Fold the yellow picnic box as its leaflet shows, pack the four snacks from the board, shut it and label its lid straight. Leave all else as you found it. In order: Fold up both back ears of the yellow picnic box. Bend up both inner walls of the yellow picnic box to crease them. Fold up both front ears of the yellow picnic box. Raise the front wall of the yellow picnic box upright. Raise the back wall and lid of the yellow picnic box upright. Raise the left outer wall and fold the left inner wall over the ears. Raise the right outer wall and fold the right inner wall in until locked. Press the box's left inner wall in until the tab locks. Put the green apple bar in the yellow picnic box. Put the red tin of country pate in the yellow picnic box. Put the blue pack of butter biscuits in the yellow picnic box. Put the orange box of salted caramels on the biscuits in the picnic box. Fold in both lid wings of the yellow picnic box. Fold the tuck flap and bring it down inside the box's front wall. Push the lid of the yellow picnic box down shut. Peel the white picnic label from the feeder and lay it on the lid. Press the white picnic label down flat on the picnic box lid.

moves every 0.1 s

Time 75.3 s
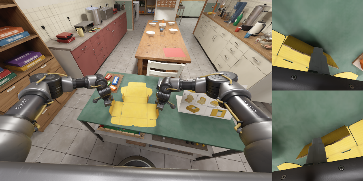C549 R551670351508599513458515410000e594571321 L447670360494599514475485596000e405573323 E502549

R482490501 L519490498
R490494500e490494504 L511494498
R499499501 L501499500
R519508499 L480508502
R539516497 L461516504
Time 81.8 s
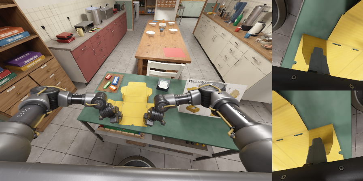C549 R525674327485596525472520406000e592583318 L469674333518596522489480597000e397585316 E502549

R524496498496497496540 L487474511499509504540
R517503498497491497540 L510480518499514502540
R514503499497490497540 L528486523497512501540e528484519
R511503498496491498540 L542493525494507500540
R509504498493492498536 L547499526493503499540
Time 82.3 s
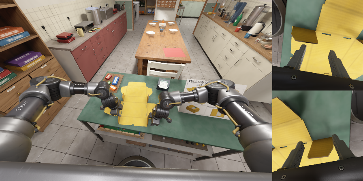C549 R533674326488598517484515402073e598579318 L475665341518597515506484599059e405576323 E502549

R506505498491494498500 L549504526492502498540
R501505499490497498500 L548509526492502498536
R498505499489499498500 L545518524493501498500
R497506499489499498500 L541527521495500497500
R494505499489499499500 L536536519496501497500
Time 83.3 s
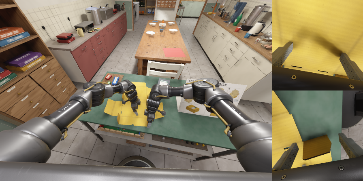C549 R526678327491598483491482402094e582581321 L507685359524597498509500600109e451588324 E502549

R499501501 L497507500500500500500
hold
hold
hold
hold
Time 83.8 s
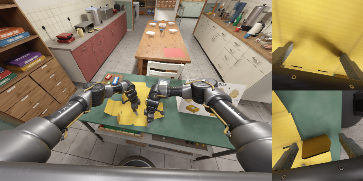C548 R526678327492598483491482402094e582581322 L507685359525597498509500600109e450588324 E502549

R499500502
hold
R499500502
hold
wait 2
R499501503500500500462
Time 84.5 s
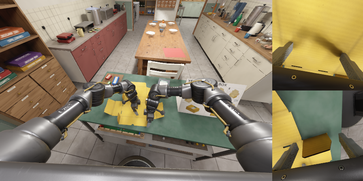C549 R526678327491598483491482402094e582581322 L507685359525597498509500600109e450588324 E502549

R499501505499500500500
R499499506492500501500
R500497507484500501500
R501496508480501501500
R501496512482501501511
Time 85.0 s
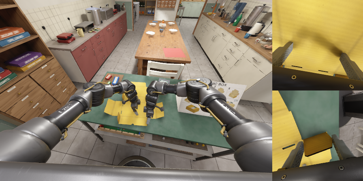C548 R525677329490593465492464407064e574580323 L507685359525597498509500600109e450588324 E502549

R501493520495500499500
R502490529510500496513
R503487531519499495500e511479507
R504487530521499495500e515478506
R503488527522500496500 L499507498
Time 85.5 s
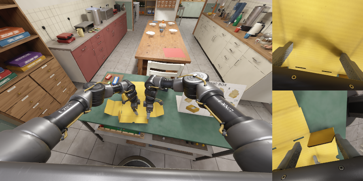C548 R526671340495597475492474404079e571574325 L507685359524597498508500600109e451588324 E502549

R503492528523501497500
R503496532523500498500
R504502536521500498500
R505510537517500498500
R505516533511500499500
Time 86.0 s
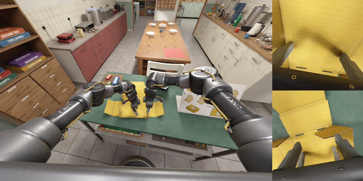C548 R527665354499600506491506401077e576568326 L507685359524597498509500600109e451588325 E502549

R504517522507500499500
R503515509
hold
hold
hold
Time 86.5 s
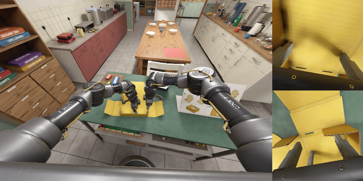C548 R528667360499599511491511401076e574569326 L507685359524597498509500600109e451588324 E502549

R502511502
R502511507
R502511510
R502509510
R502506507
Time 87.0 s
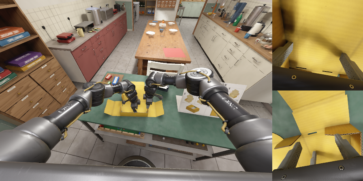C548 R528668363499599511491511401077e572570326 L507685359524597498509500600109e450588324 E502549

hold
hold
L499485506
L499462510e489473512
L499444508e479463515
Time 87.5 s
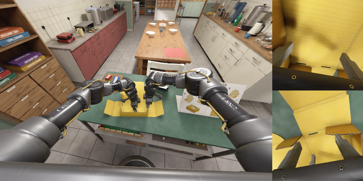C549 R528668363499599511491511401077e572570325 L507678360524597498509500600110e448584326 E502549

L498447494499500500500e476467512
R501504500 L498465477497498500500
L499489466495496501500
L499518473
L500538489497499500500
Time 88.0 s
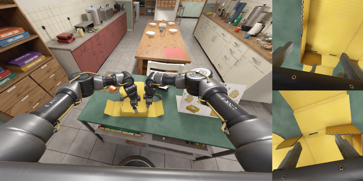C549 R528669363500599511491511401077e572570325 L506666351524597495505504600110e439578329 E502549

L500548502
L501545508
L500535509
R502502501501500500513 L500524507
R505492509 L500512504
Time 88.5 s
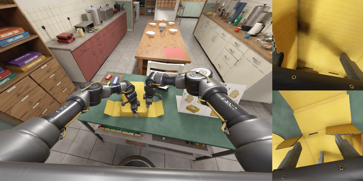C549 R528669363499599511491511401077e572570325 L506685353524597494505505600109e447588324 E502549

R510484518501500500523
R515489533
R519505540502499501500
R516523540505497502500 L499507500498500500500
R509533535508495503500
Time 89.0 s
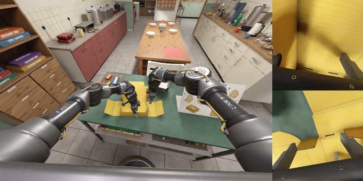C548 R535668378498599515492514401100e570570326 L506685354524597496505503600110e447589324 E502549

R493533527505496503500
R479527519501497502500e446527488 L499506500
R477516511e450519488
R487507506
hold
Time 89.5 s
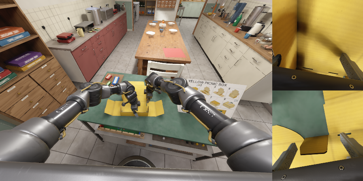C548 R530678386494598518496518402100e552581321 L507685354525597497505502600110e447589324 E502549

R501502501500500501500
hold
hold
hold
hold
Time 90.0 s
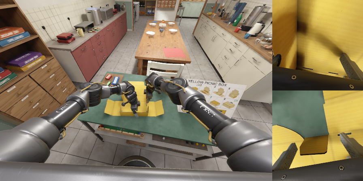C548 R529678386494598518496518402100e552581322 L507685354524597497505502600110e447589324 E502549

hold
R501503501
hold
hold
hold
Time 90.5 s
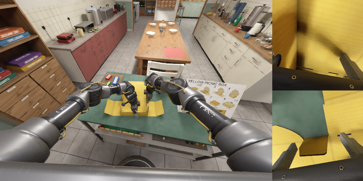C548 R529679386493598518496518402100e552581321 L506685354524597497505502600110e446589324 E502549

R500501504500499500460
R500502505501499500460
R500502503504500499460
R501499500509500499460
R501496499512500500500
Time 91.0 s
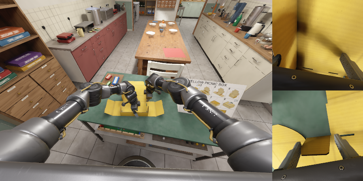C549 R530678387495597524497524403068e558580323 L507685354524597497505502600110e447589324 E502549

R500498494514499500500e549497503
R499498492517499500512
R498496484508500499500
R498492474493500499514
R497488469482500498500
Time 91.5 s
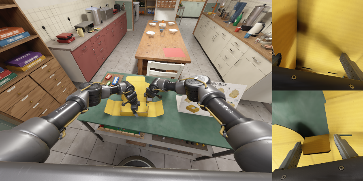C549 R529675381496592540497540408078e574578323 L506685354524597496505503600109e446589324 E502549

R499486473479501497500
R499490474477501497500
R499493475476500499500
R500497474477499500500
R500500472477499500500
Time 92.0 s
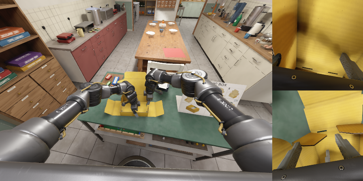C548 R529668370498600507497507400078e567572326 L507685354525597496505502600110e447589325 E502549

R500506472481500500500
R499511475487500500500
R500515481497500500500
R501515490507500500492
R500513496508500500500e521505499
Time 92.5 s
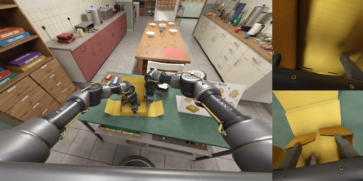C548 R528669361498600497497497400077e569573326 L507685355525597496505502600110e447589325 E502549

R497511499e503502499
R496508500
hold
hold
hold
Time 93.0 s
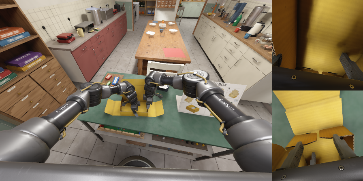C548 R527669360498600501497501400069e570573326 L507685354525597496505503600109e447589325 E502549

hold
hold
L498502498
L498497496
L498493491
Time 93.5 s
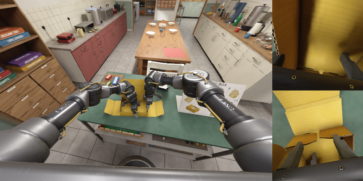C549 R527669360498600500497500400069e569572325 L506684353524597495505504600110e446589324 E502549

L499486488
L496471490500500501500e480482508
L490457496501499502460
L476456503504498503460
L461465506507496504460
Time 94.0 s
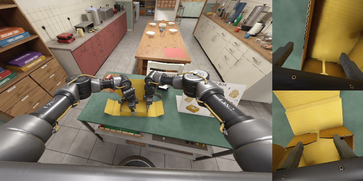C548 R527669360498600501497500400069e569572325 L499667350521598500503500600100e434580328 E502549

L452478507507491504460
R499507501499500500510 L453487507505486502460
L457495507503482501460
L461499507502480500460e463499491
R501510500 L464502507502480499472e466500490
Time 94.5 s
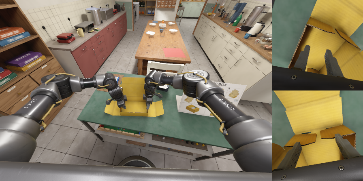C548 R527669361498600501497501400078e570572326 L478662353517598513476492597028e413576326 E502549

L464502507502481498500e467500489
L464501506501481498500
L464501507501481498500
L465502507501480499500
L466503507501480499500
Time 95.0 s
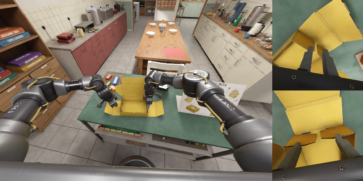C548 R527669360498600501497501400078e570572326 L460662356514597521444490582021e398577320 E502549

L469503507501481499500
L470504507501481498500
L472505507500481498500
L473505507500480498500
L476505507500480498500
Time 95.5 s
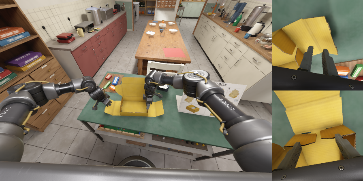C548 R527669360498600501497501400078e570572325 L445664358509596526420492559021e388578314 E502549

L477506507499480498500
L478507508499480498500
L479507508499481498500e493500495
L480507507499481497500
L479507507499481497500
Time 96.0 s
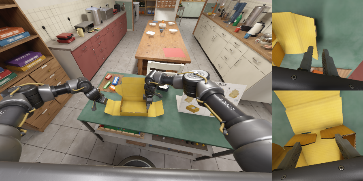C548 R527669360498600501497501400078e570572325 L434667361505596527404497528021e384579311 E502549

L479510507498480497500
L481515507498482498500
L488530505499486499500
L496541504500492499500
L500533502500496500500
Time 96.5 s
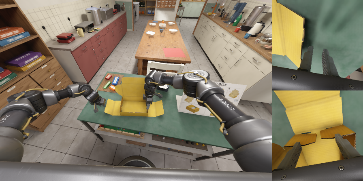C548 R527669360498600501497501400078e570572325 L428679363501597526400500505021e385586309 E502549

hold
hold
L501501501
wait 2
L501502502
L501502503
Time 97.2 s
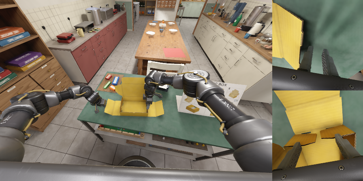C548 R527669360498600501497501400078e570572325 L428681363501597526400500504021e386588308 E502549

L501502503
hold
hold
L506500502500501496500
L511498502499502492500
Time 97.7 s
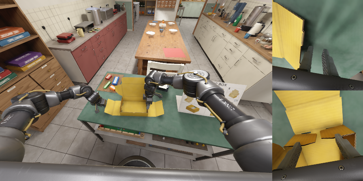C548 R527669360498600501497501400078e570572325 L429681364502596526400501505021e386588308 E502549

L514494502499503488500e491495495
L514490502499504486500
L516488502500504485500
L520490501499504485500
L524493501499503490500
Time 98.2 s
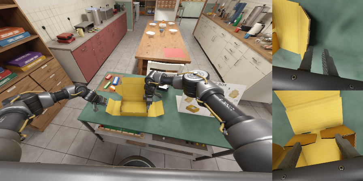C548 R527669361498600501497501400078e570572325 L437676364526593524404524510021e381587305 E502549

L526498501500502495500
L523511501500501498500
L515522501
L512510501500499502500
L514489501500499504507
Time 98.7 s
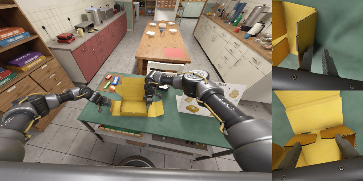C548 R527669360498600501497501400078e570572325 L446679363530592524405528511021e386591307 E502549

L520475501500498507500
L525474500500498510516e520485522
L529477500500497512500
L531482500500497512511
L533489500500497511500
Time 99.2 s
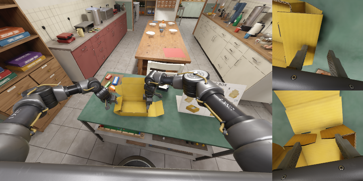C548 R527669360498600501497501400078e570572325 L457667363514596525401512508050e396585316 E502549

L535495500500497510500
L533502500500498508500
L531508500500498507493
L523513501
L515515501
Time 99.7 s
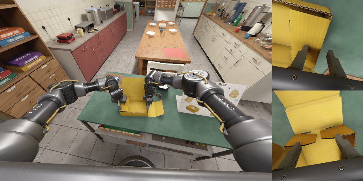C548 R527669361498600501497501400078e570572325 L472668362501597526400500504043e416586324 E502549

L506512501
hold
L500503502
hold
hold
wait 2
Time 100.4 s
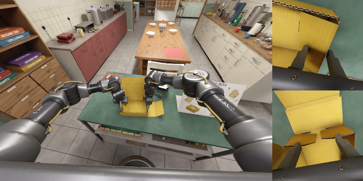C548 R527669361498600501497501400078e570572325 L474670362501597526400500504043e419587324 E502549

L499510503505500500497
L498519505509500500490e492510493
L496524505512500500500
L496524506512500500494
L496522505511500500500
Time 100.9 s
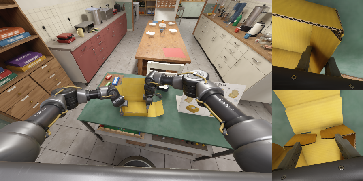C548 R527669361498600501497501400078e570573326 L473678364501591542400500504028e415592321 E502549

L496519505508500499490
L495514504506500500500
R500502503500500500500 L501501502499500501500
L501497501497500501497
R500502503
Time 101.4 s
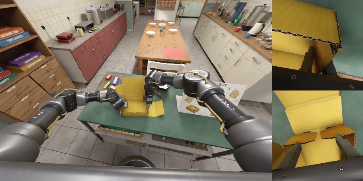C549 R527669360498600501497501400079e570572324 L472680363501589545400499504018e413595317 E502549

L500499500499500500491
L500498499500500500491
L501499500500500500505
hold
hold
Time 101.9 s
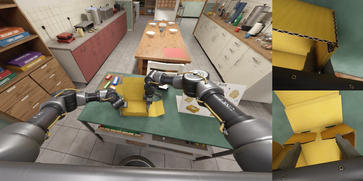C549 R527669360498600501497501400079e570572325 L472680363501589545400499503011e414595318 E502549

hold
hold
hold
L499501500500500500497
L499501500500500500491
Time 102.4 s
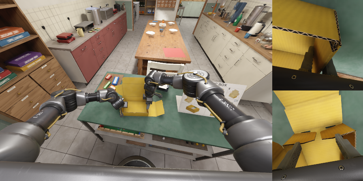C549 R527669360498600501497501400079e569572325 L473680363501589545400500504018e414595318 E502549

R501503498 L499500501502500500491
R502504496499500500500 L499499501505500499493
R502505495 L498499501505500499494
R502507496 L498499500503500500495
L498498501502500500495
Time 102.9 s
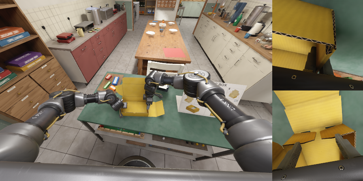C549 R527669360498600501497501400079e570572325 L472680363501587549400499504008e412595317 E502549

R502508498
hold
hold
hold
hold
